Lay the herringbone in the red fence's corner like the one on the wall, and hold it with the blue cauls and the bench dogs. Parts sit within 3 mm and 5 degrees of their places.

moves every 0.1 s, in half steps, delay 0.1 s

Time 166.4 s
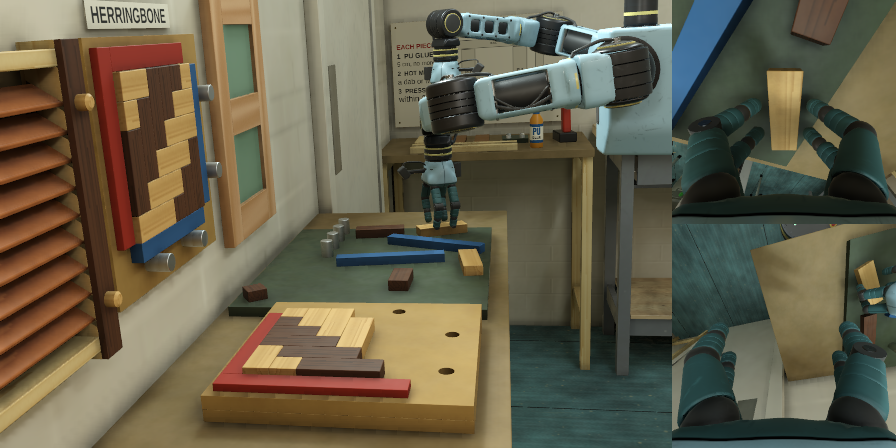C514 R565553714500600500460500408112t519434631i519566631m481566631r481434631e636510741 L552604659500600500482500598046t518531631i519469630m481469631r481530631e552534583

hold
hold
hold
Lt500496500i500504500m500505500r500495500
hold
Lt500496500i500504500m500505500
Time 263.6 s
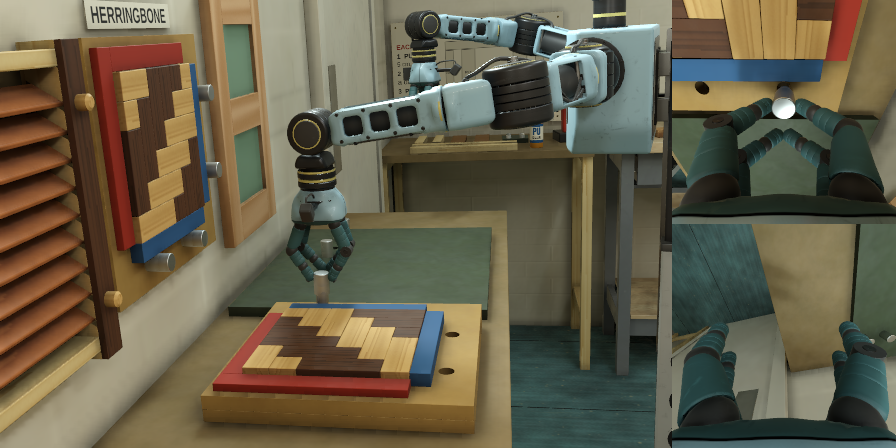C514 R553553722500600500460500408112t519434631i519566631m481566631r481434631e624509749 L491590539500600500402500520020t518518630i519482631m481492627r481507627e566525525

L503514497
L503520497
L504520499
L503514500
L503504500500500500500
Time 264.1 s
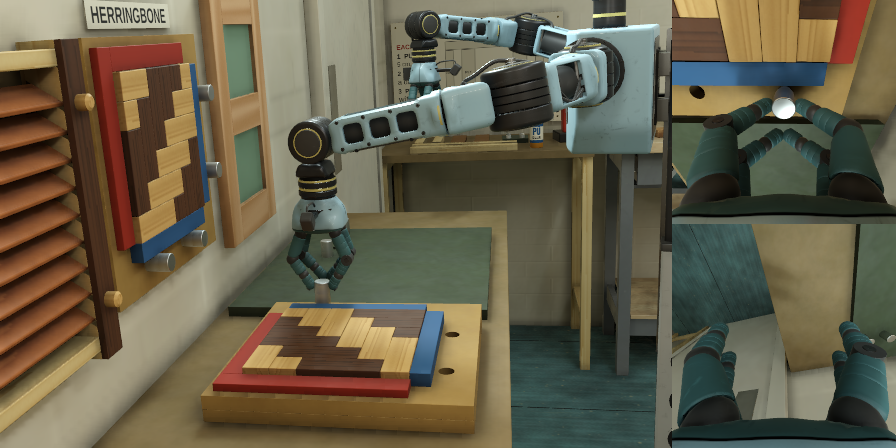C514 R553553722500600500460500408112t519434631i519566631m481566631r481434631e624509749 L491594539500600500402500520020t518518630i519482631m481492627r481507627e566526525

hold
L504498502
hold
hold
L501504502
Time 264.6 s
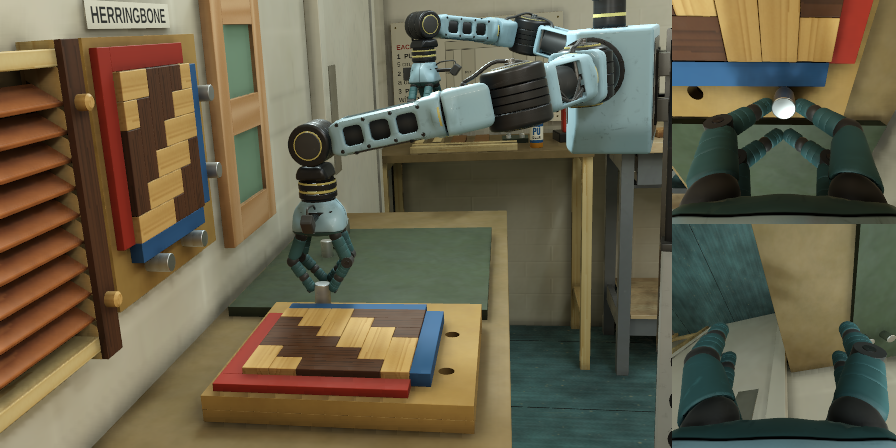C514 R553553722500600500460500408112t519434631i519566631m481566631r481434631e624509749 L491595539500600500402500520020t518518630i519482631m481492627r481507627e566526525

L501510502
L501514502
L501514502
L501508502500500500500
hold
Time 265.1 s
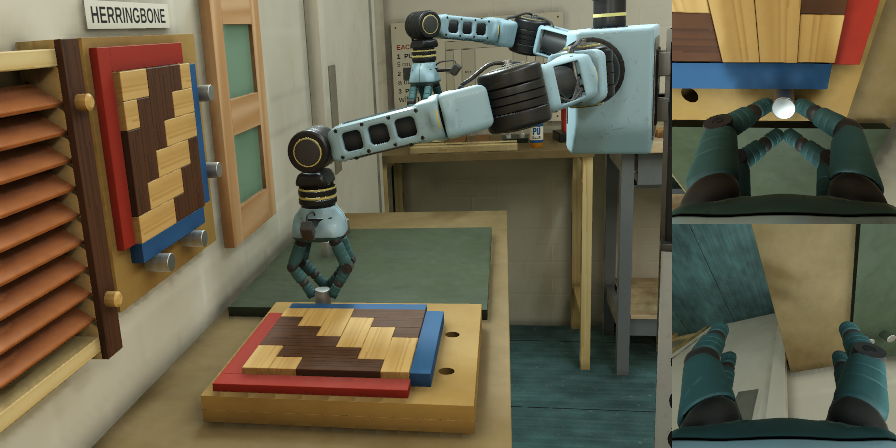C514 R553553722500600500460500408112t519434631i519566631m481566631r481434631e624509749 L491597539500600500402500520020t518518630i519482631m481492627r481507627e565526526

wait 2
Lt500496499i500507498m500501500
Lt500499500i500499500m500499500r500499500
L503498500500498500500t500502500i500498500m500498500r500502500
L503494503t500504500i500496500m500496500r500505500
L503468510500500500500t500508500i500493500m500489502r500513502
L503442526i500494500m500487503r500514503
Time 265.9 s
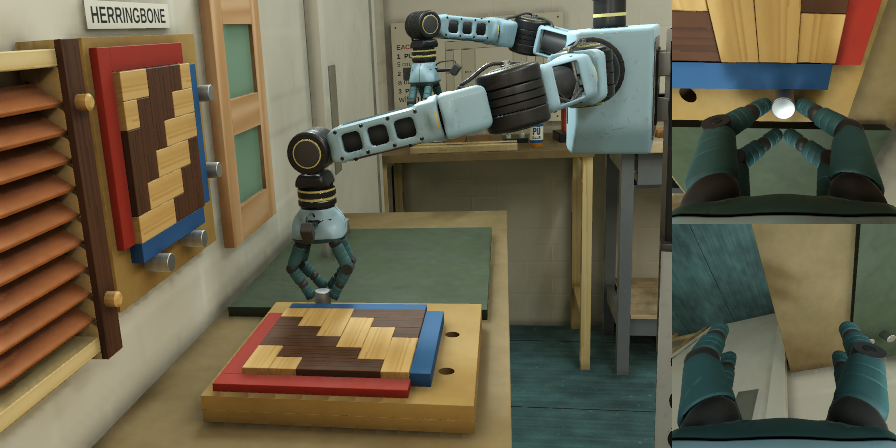C514 R553553722500600500460500408112t519434631i519566631m481566631r481434631e624509749 L491597539501600500402500519025t518520631i519479631m481490627r481508627e565526526

L504444563t500503500i500497500m500488503r500513503
L505466602m500492502
L501488630m500495501r500505501
L502496640r500503501e456496538
L501498642e453494543
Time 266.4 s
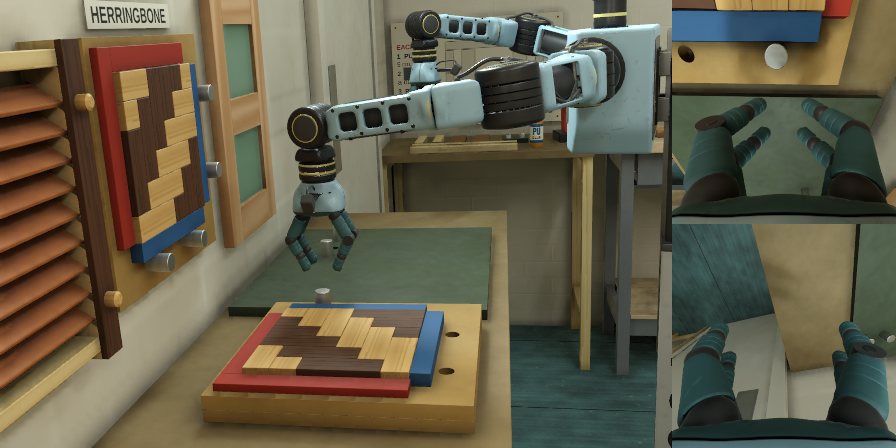C514 R554553722500600500460500408112t519434631i519566631m481566631r481434631e624509749 L491589553500600500402500520036t518526631i519474631m481476631r481524630e563525528

L503498641m500499500e449494551
L505500640r500501500e447498558
L505498640m500499500e447498565
L502498640
L502498640
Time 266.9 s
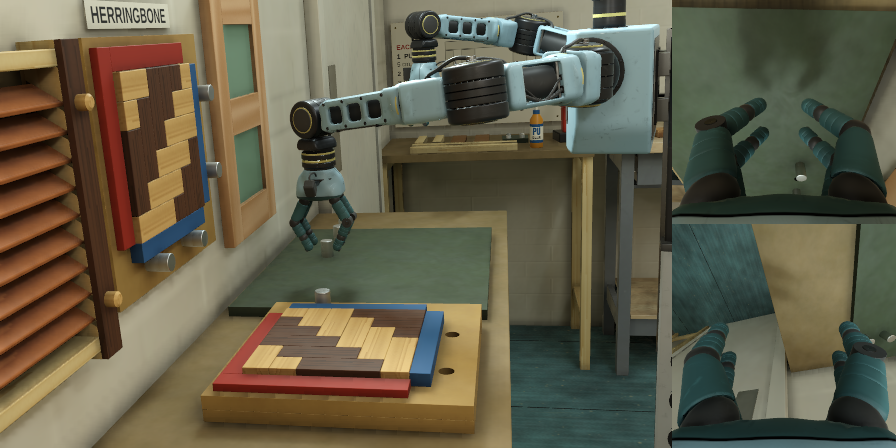C514 R553553722500600500460500408112t519434631i519566631m481566631r481434631e624509749 L491590584500600500402500520036t518526631i519474631m481474631r481526631e552524539

L503498641
L505498640
L505498640501500502500
L504498636
L504498623
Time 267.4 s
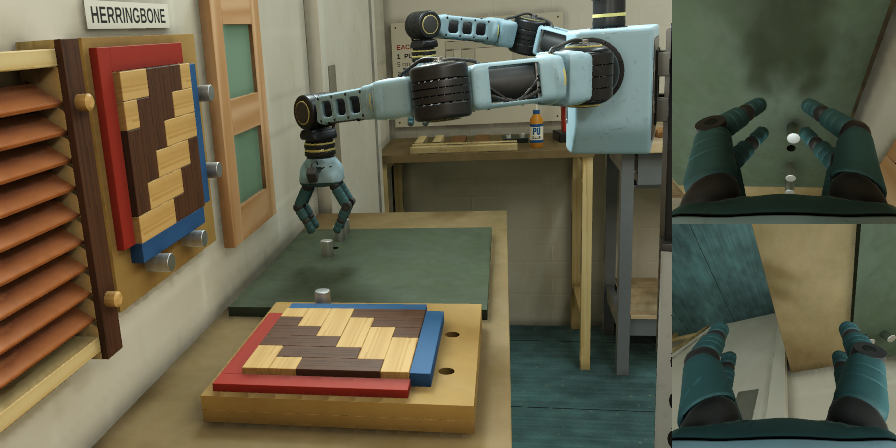C514 R553553722500600500460500408112t519434631i519566631m481566631r481434631e624509749 L491589614501600500402501520036t518526631i519474631m481474631r481526631e542525557

L503500603
L503506567
L502512532
L501514507
L502512499
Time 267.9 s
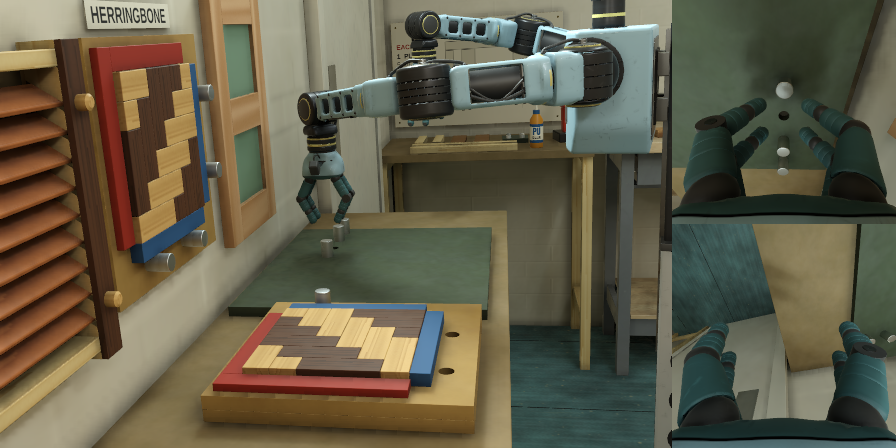C514 R553553722500600500460500408112t519434631i519566631m481566631r481434631e625509749 L491590633500600500402500520036t518526631i519474631m481474631r481526631e538526574

hold
hold
hold
hold
L503500497
hold
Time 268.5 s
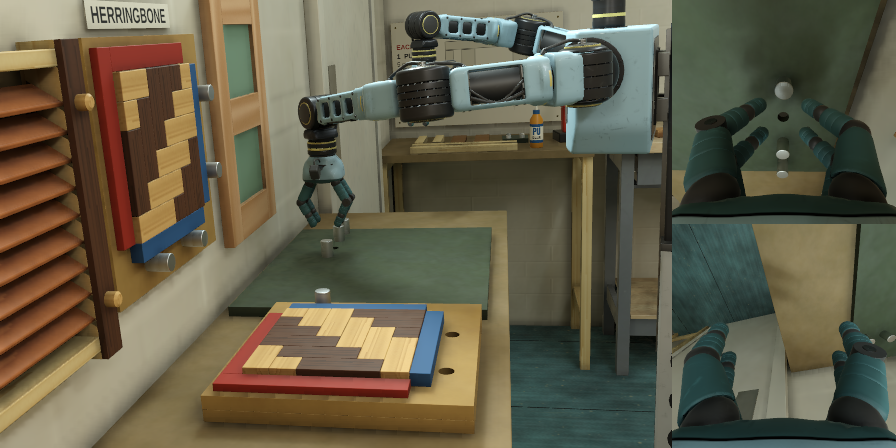C514 R553553722500600500460500408112t519434631i519566631m481566631r481434631e625509749 L491592634500600500402500520036t518526631i519474631m481474631r481526631e538527574

L502512496
L502534496
L502550496
L502554496
L502542496
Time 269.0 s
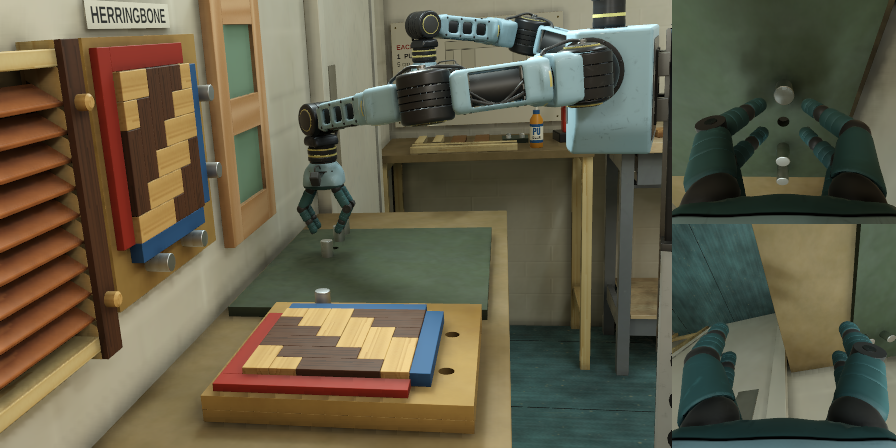C514 R553553722500600500460500408112t519434631i519566631m481566631r481434631e625509749 L491597633500600500402500520036t518526631i519474631m481474631r481526631e539529574

L503524497
hold
hold
hold
hold
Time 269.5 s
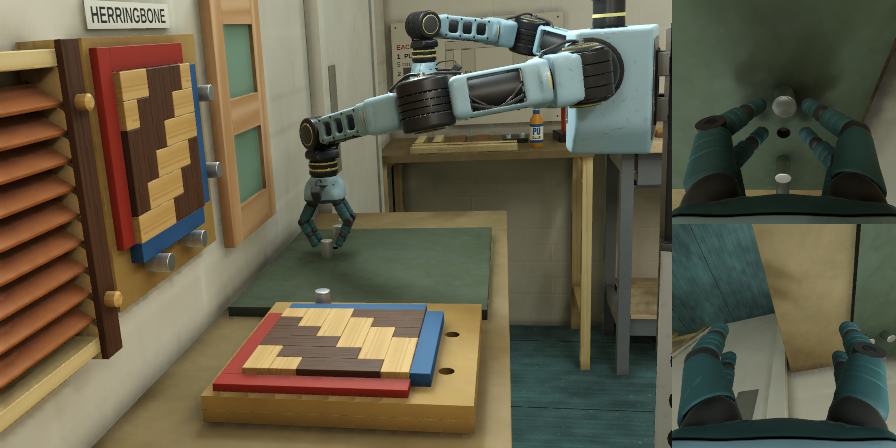C514 R553553722500600500460500408112t519434631i519566631m481566631r481434631e625509749 L491603633500600500402500520036t518526631i519474631m481474631r481526631e539531575

hold
hold
L502498496
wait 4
Lt500489500i500512500m500511500r500489500
Lt500498500i500505499m500504499r500495499
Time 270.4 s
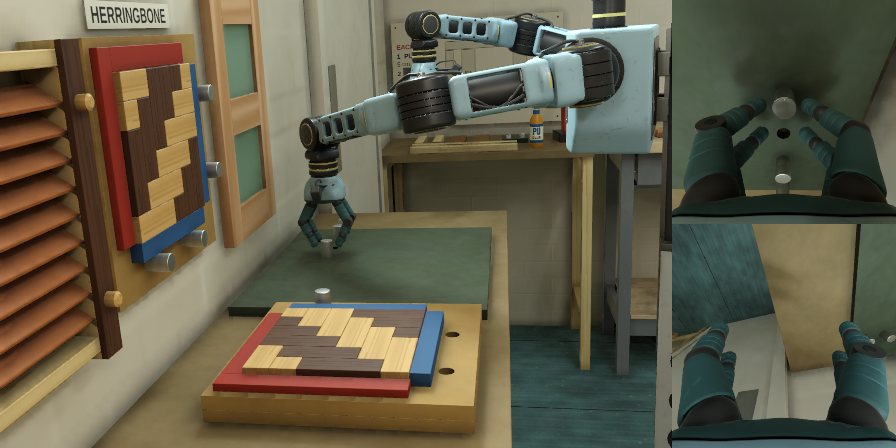C514 R553553722500600500460500408112t519434631i519566631m481566631r481434631e625509749 L491602632500600500402500520035t518525631i519474631m481474631r481526631e539531574

Lt500497500i500504500m500503500r500496500
Lt500495500i500505500m500505500r500495500
Lt500496500m500504500r500496500
Lt500501500i500501500m500504500r500495500
Lt500498499i500504498r500498499
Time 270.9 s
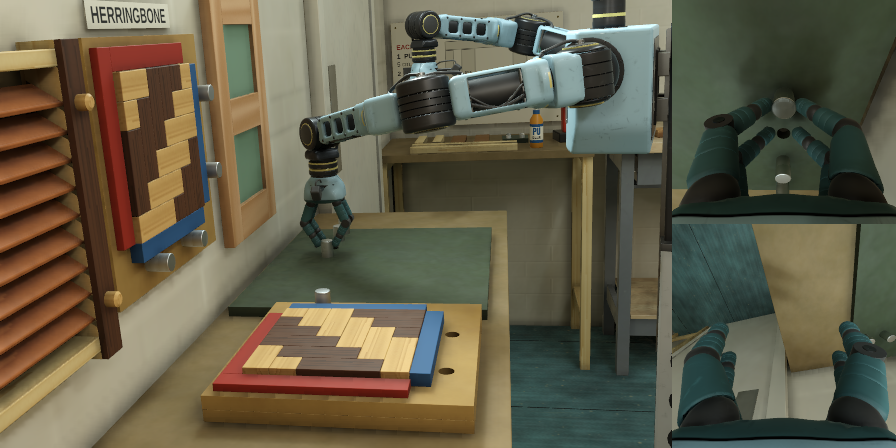C514 R553553722500600500460500408112t519434631i519566631m481566631r481434631e625509749 L491602632500600500402500520022t518519631i519481632m481483631r481517631e539531574

Lt500494498i500509497m500506498r500494498
Lt500490497i500513495m500510496r500490496
Lt500490497i500514495m500510496r500490496
L502480499
L502446499i500514495
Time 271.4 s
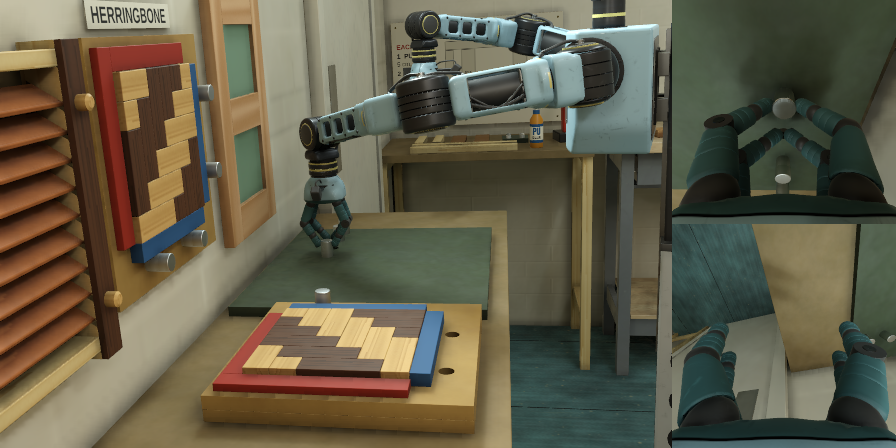C514 R553553722500600500460500408112t519434631i519566631m481566631r481434631e625509749 L491602632500600500402500520020t518518631i519482631m481492627r481507627e539531574

L505414491
L512394470e501452463
L522404441e511456434
L530434407e521468408
L537468383e533486391
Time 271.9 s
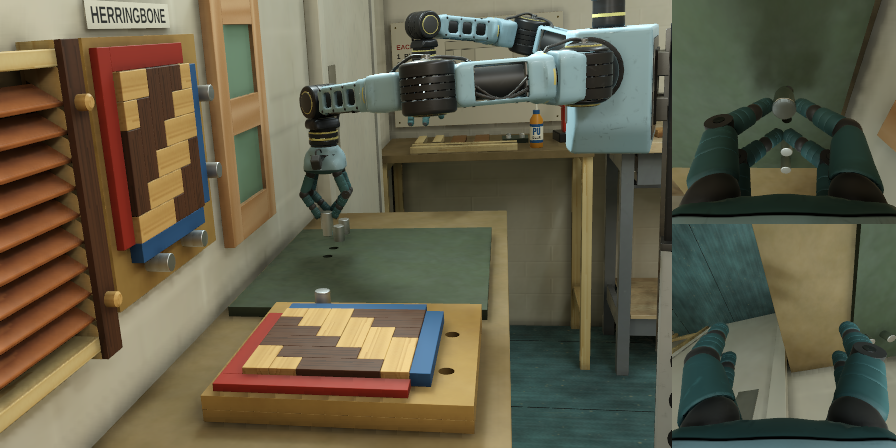C514 R553553722500600500460500408112t519434631i519566631m481566631r481434631e625509749 L492585627499600500402499520020t518518631i519482631m481493627r481506627e539524568

L540488371e542496389
L543496368e552498392
L543500368
L543500368
L543500368
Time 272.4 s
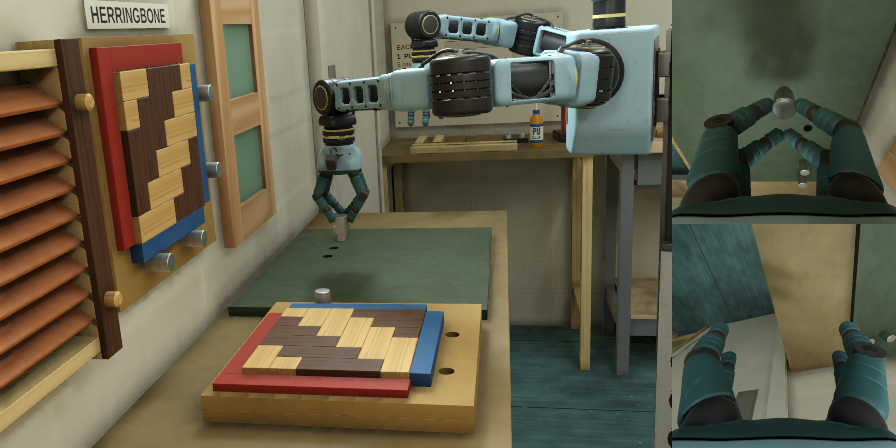C514 R553553722500600500460500408112t519434631i519566631m481566631r481434631e625510749 L500583600499600501402499520020t518518631i519482631m481493627r481506627e549522543

L543500368
L543500368
L543500368
L543500368
L543500368
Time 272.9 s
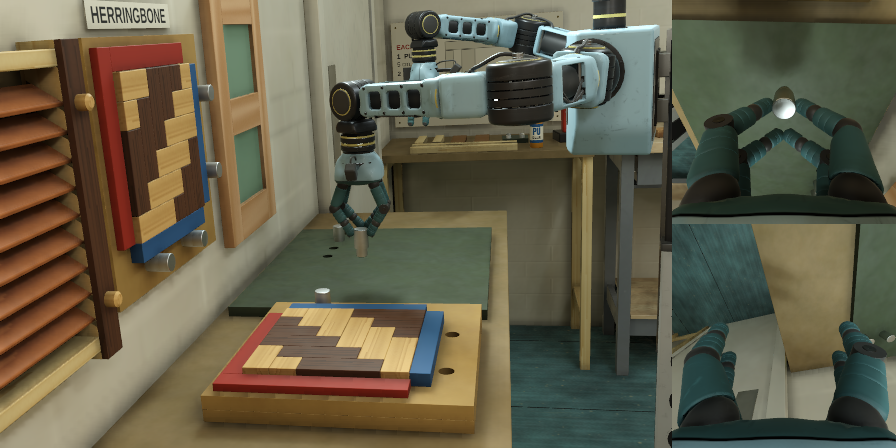C514 R553553722500600500460500408112t519434631i519566631m481566631r481434631e624510749 L509583572499600501402499520020t518518631i519482631m481493627r481506627e567524525

L543500368
L543500368
L543500371
L540508383
L532524405
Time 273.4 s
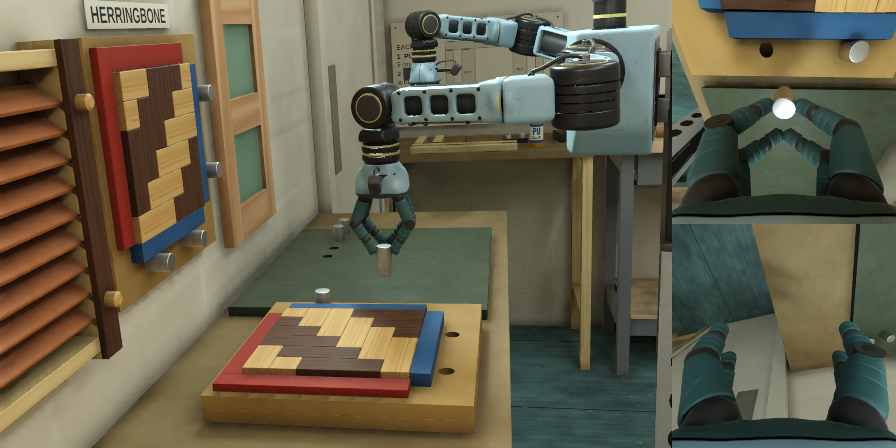C514 R553553722500600500460500408112t519434631i519566631m481566631r481434631e624510749 L517583544500600501402500520020t518518631i519482631m481493627r481506627e587526515

L523532436
L512532467
L507524489
L503516500
L503508500
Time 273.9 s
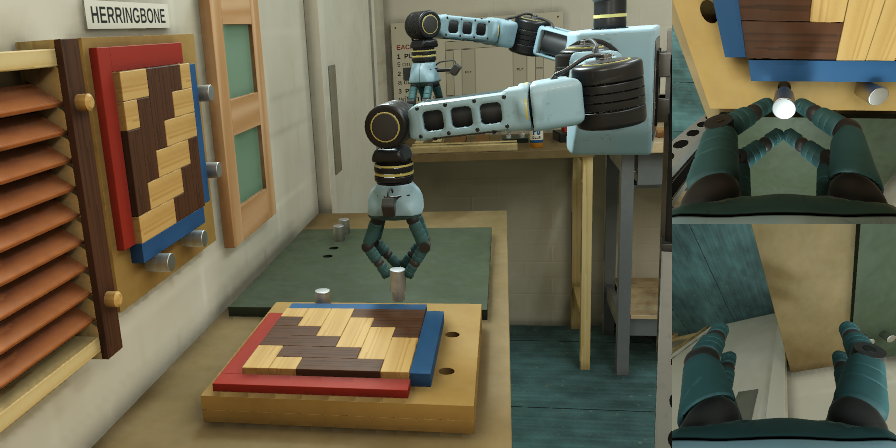C514 R553553722500600500460500408112t519434631i519566631m481566631r481434631e624510749 L521589533500600500402500520020t518518631i519482631m481493627r481506627e594526513

hold
L503500500
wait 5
L503496503
hold
hold
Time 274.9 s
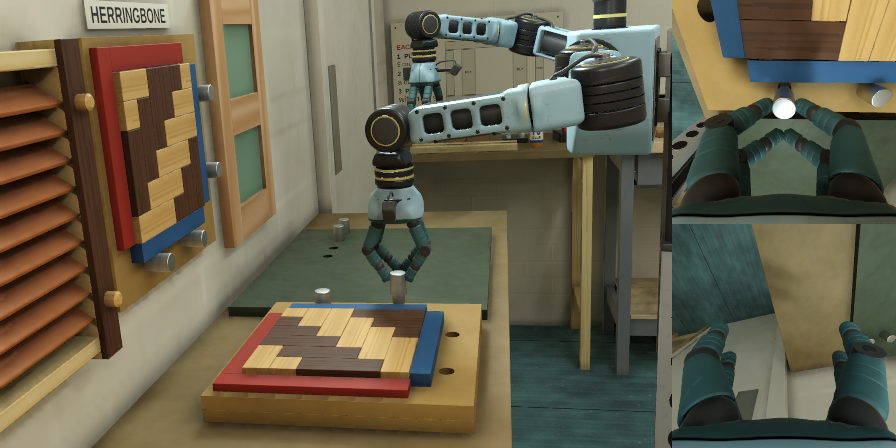C514 R553553722500600500460500408112t519434631i519566631m481566631r481434631e624510749 L521590533500600500402500520020t518518631i519482631m481493627r481506627e594526513

L504498502
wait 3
L502502499
L500508497e497508503
L500512497
L500512500
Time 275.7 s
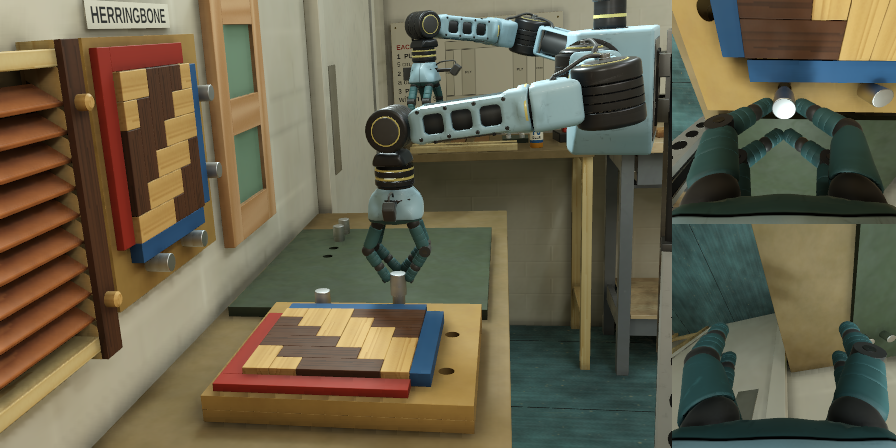C514 R553553722500600500460500408112t519434631i519566631m481566631r481434631e624510749 L521591533500600500402500520020t518518631i519482631m481493627r481506627e594526513

L503514500
L503514500
L503512500
hold
hold
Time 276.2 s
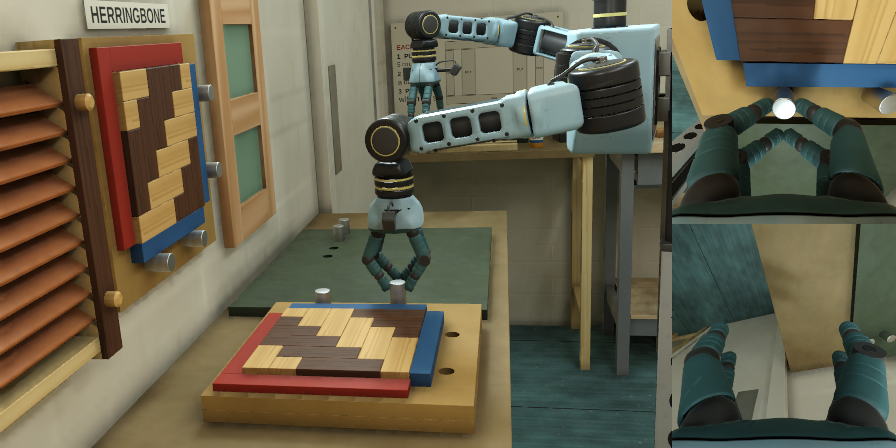C514 R553553722500600500460500408112t519434631i519566631m481566631r481434631e624509749 L520594533500600500402500520020t518518631i519482631m481493627r481506627e594527513

hold
hold
L503502503498500501500
L503508503
L503514503
L501514502
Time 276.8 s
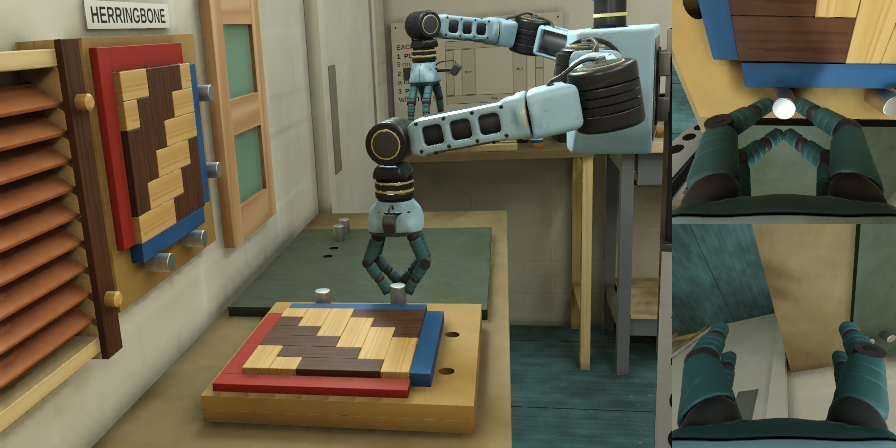C514 R553553722500600500460500408112t519434631i519566631m481566631r481434631e624509749 L520596533500600500402500520020t518518631i519482631m481493627r481506627e593526513

hold
L503504500
hold
hold
hold
Lt500493498i500511497m500501500r500499500
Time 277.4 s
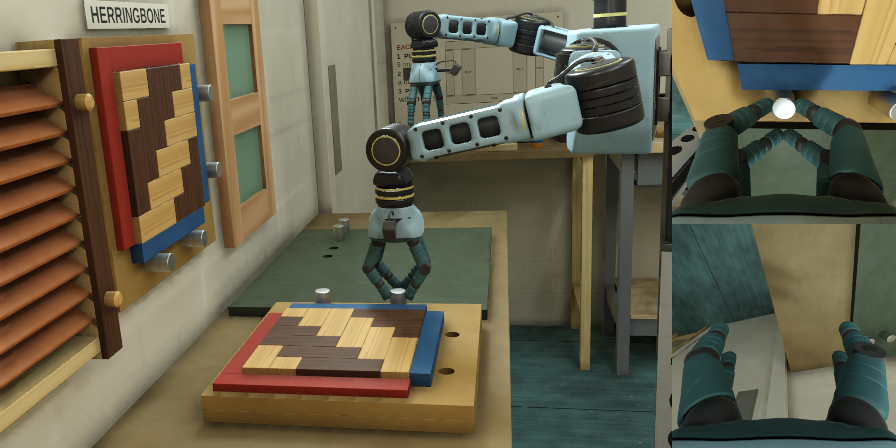C514 R553553722500600500460500408112t519434631i519566631m481566631r481434631e624509749 L520597533500600500402500520020t518518631i519482631m481493627r481506627e593526513

Lt500498499i500504499
L503498500500498500500t500501500i500499500m500499500r500501500
L503492503t500503500i500497500m500497500r500503500
L502466512t500505500i500495500m500495500r500505500
L498442527t500508500i500492499m500487502r500514502
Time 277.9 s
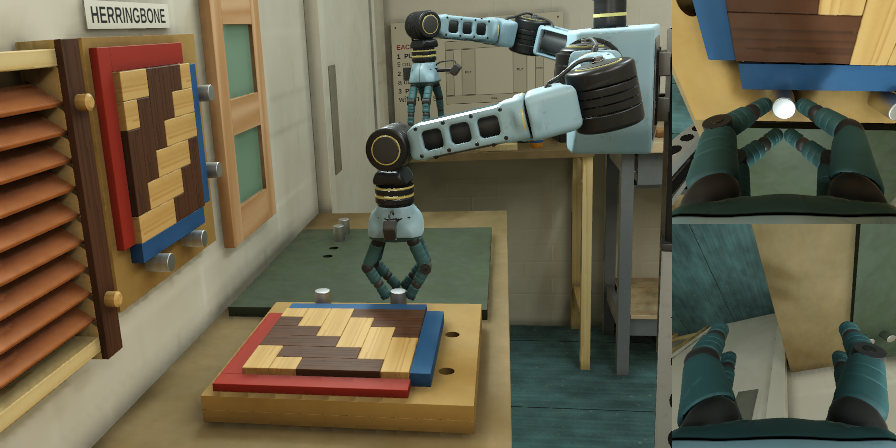C514 R553553722500600500460500408112t519434631i519566631m481566631r481434631e624509749 L520597533500600500402500519025t518520631i519480631m481491628r481508627e593526513

L492446563500502500500t500505500i500495500m500486503r500514503
L483468601m500488503r500512503
L477488628r500507502
L476496640m500496501r500504501
L477498641r500503500
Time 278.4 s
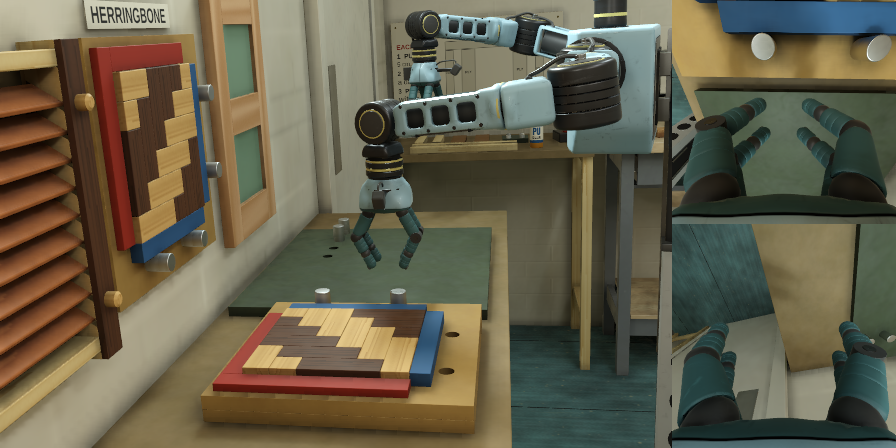C514 R553553722500600500460500408112t519434631i519566631m481566631r481434631e624509749 L517589550500600499402500520036t518526631i519474631m481476631r481524631e586525515

L479498640r500502500
L479498640
L478498638
Re500500500 L478498638e407492572
L478498638e410490580
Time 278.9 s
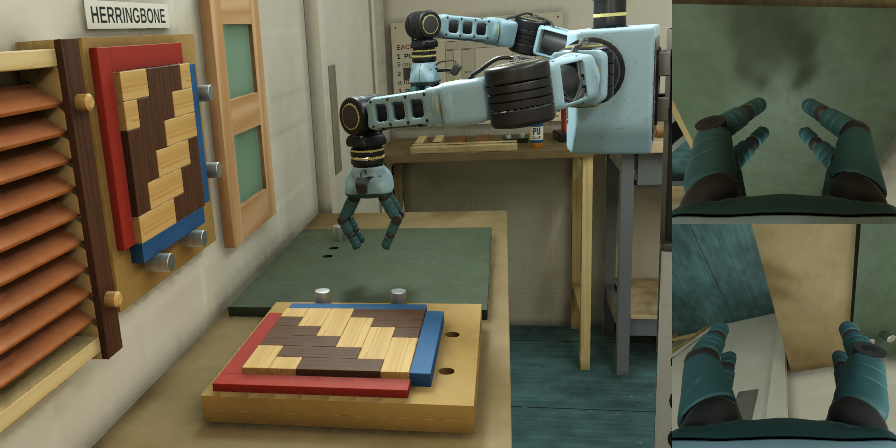C514 R553553722500600500460500408112t519434631i519566631m481566631r481434631e624509749 L512589580500600499402501520036t518526631i519474631m481475631r481526631e567525525

L478498638e415490589
L478498638e421494597
L478498638e427498604
L478498638e437498610
L478498638e443502620
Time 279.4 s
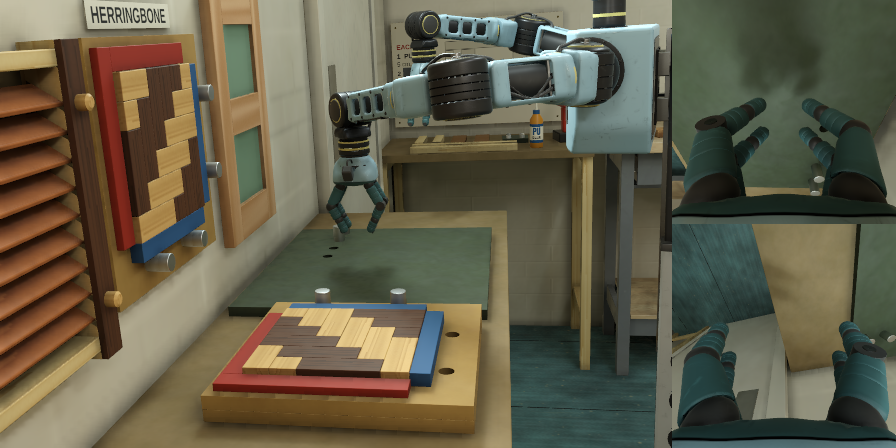C514 R553553722500600500460500408112t519434631i519566631m481566631r481434631e624509749 L506589610500600499402501520036t518526631i519474631m481475631r481526631e549523544

L478498638e454502624
L478498638e463504630
L478498638e474506637
L478498638e487508644
L477498634
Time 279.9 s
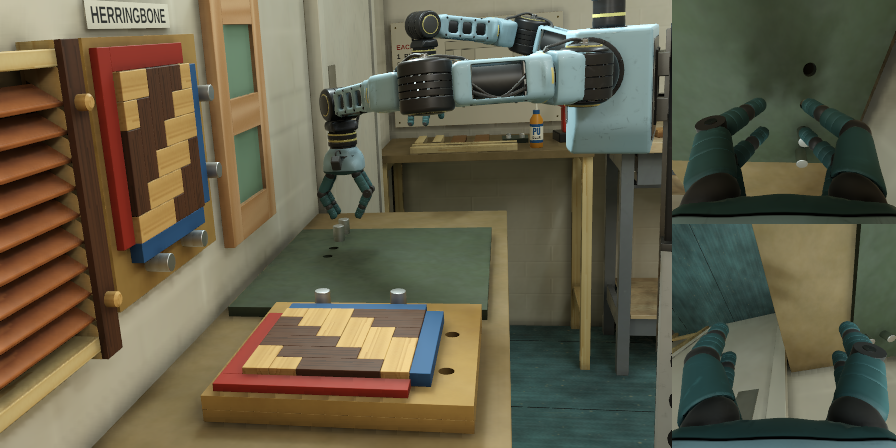C514 R553553722500600500460500408112t519434631i519566631m481566631r481434631e625509749 L501589640501600499402501520036t518526631i519474631m481475631r481526631e539524571

L480498622
L483500601
L490506564
L495512529
L498514504
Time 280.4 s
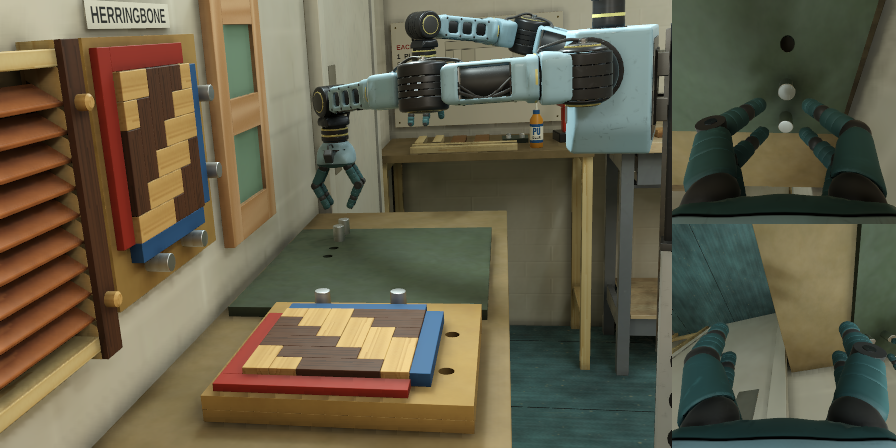C514 R554553723500600500460500408112t519434631i519566631m481566631r481434631e625509749 L497590662501600499402501520036t518526631i519474631m481475631r481526631e540526599

L499512496
L501508494503500500500
hold
hold
hold
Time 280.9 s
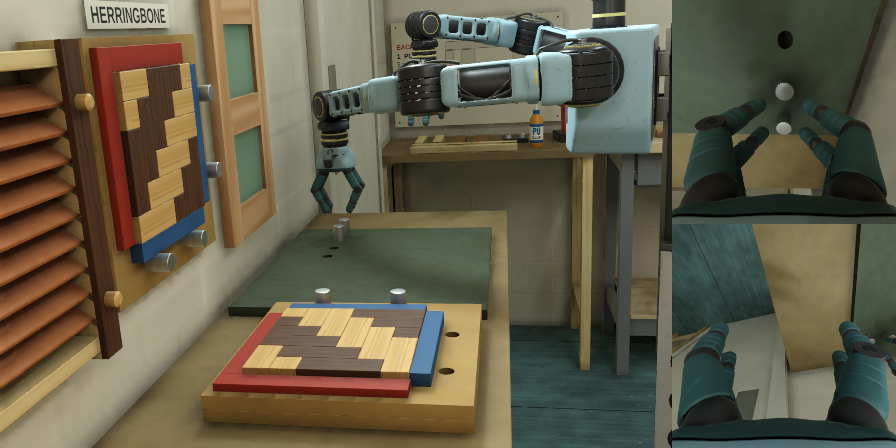C514 R553553722500600500460500408112t519434631i519566631m481566631r481434631e625509749 L497592663500600500402500520036t518526631i519474631m481475631r481526631e541527600

hold
hold
hold
L501498494
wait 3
L503524495
L503546495498500501500
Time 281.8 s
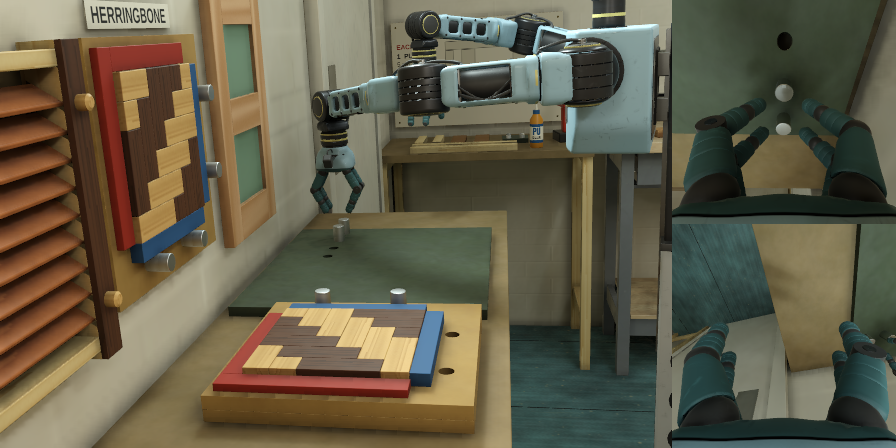C514 R553553722500600500460500408112t519434631i519566631m481566631r481434631e625509749 L497592662500600500402500520036t518526631i519474631m481475631r481526631e541527599

L502560496
L500552497
L502534499
L503516497
hold
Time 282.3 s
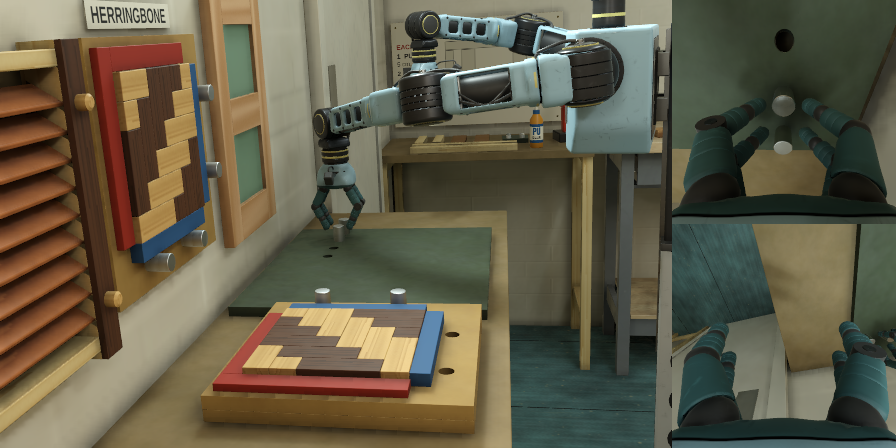C514 R553553722500600500460500408112t519434631i519566631m481566631r481434631e625509749 L497602662500600499402500520036t518526631i519474631m481475631r481526631e542532601

hold
hold
Lt500495500i500507500m500506500r500495500
Lt500497500i500503499m500502499r500498500
Lt500496499i500508498m500508498r500493499
Lt500496500i500505500m500505500r500496500
